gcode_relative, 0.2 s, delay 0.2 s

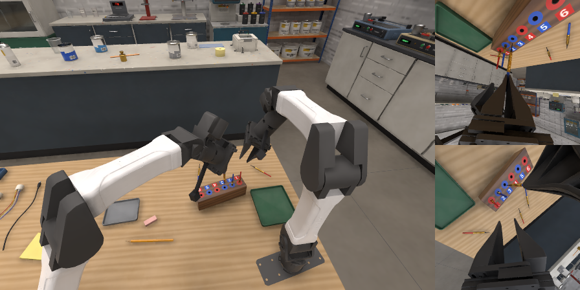R 352 -265 1020, 24 39 -89, 40 80 46, 26. L 333 -180 1004, 33 -61 -72, 88 48 0, 4. Camera -80 -26 1503, 72 -23 -66, -31 -95 0

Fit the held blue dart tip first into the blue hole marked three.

T2 G91 G1 X0.8 Y-1.6 Z-12.7 A1.1 B0.6 C0.0 S0.0
